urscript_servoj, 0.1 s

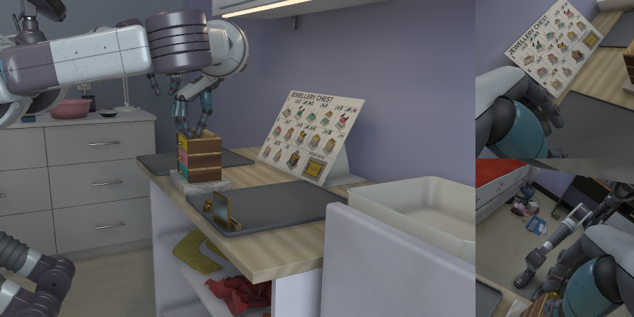R joints 136 22 -95 98 133 -106 -115, 587 3 184, -2 -2 -100, -97 -25 2, 6, tips 21 45 152, 34 71 153, 9 72 153. L joints 148 102 -86 137 91 -74 24, 500 412 270, 5 -1 -100, -97 23 -6, 28, tips 22 -34 153, 34 -83 155, 9 -82 154. Torso joints 290. Base. Camera 529 -1208 388, 15 96 -23, 99 -15 0
servoj([2.3743, 0.3891, -1.6617, 1.7023, 2.3210, -1.8583, -2.0139]) # right
rq_move(242) # right
set_thumb([0.021, 0.045, 0.152]) # right
set_index([0.034, 0.071, 0.153]) # right
set_middle([0.009, 0.072, 0.153]) # right
servoj([2.5917, 1.7727, -1.4976, 2.3879, 1.5804, -1.3000, 0.4200]) # left
rq_move(194) # left
set_thumb([0.022, -0.034, 0.153]) # left
set_index([0.034, -0.083, 0.155]) # left
set_middle([0.009, -0.082, 0.154]) # left
set_torso([0.290])
set_base([0.000, 0.000, 0.0000])

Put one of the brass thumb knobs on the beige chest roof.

servoj([2.3710, 0.4313, -1.6620, 1.7075, 2.3575, -1.7646, -1.8652]) # right
rq_move(255) # right
set_thumb([0.022, 0.062, 0.146]) # right
set_index([0.032, 0.063, 0.150]) # right
set_middle([0.009, 0.063, 0.149]) # right
servoj([2.5920, 1.7711, -1.4971, 2.3878, 1.5802, -1.3009, 0.4213]) # left
